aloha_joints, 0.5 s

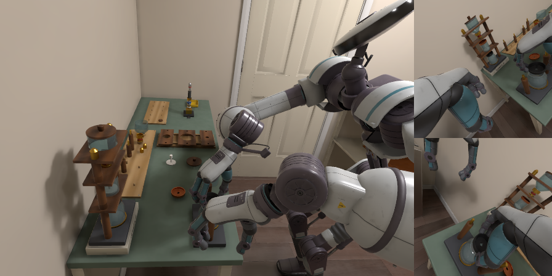R joints 92 7 -67 107 34 -94 53, 645 242 124, 0 0 -100, 89 46 0, 50, tips 20 22 153, 34 91 155, 9 93 155. L joints 87 88 -52 116 82 -58 14, 646 470 196, 0 1 -100, -97 26 0, 63, tips 21 -16 153, 34 -99 155, 9 -100 155. Torso joints 383. Base. Camera 745 845 679, -10 -87 -49, -99 7 8
[1.511, 1.536, -0.902, 2.019, 1.426, -1.012, 0.251, 0.53, 0.021, -0.016, 0.153, 0.034, -0.099, 0.155, 0.009, -0.100, 0.155, 1.612, 0.122, -1.171, 1.863, 0.589, -1.640, 0.925, 0.42, 0.020, 0.022, 0.153, 0.034, 0.091, 0.155, 0.009, 0.093, 0.155, 0.383, 0.000, 0.000, 0.000]

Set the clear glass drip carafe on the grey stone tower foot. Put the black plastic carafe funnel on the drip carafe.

[1.511, 1.536, -0.902, 2.019, 1.426, -1.012, 0.251, 0.53, 0.021, -0.015, 0.153, 0.034, -0.099, 0.155, 0.009, -0.100, 0.155, 1.593, 0.126, -1.184, 1.851, 0.568, -1.615, 0.921, 0.30, 0.021, 0.034, 0.152, 0.033, 0.087, 0.154, 0.008, 0.087, 0.153, 0.383, 0.000, 0.000, 0.000]
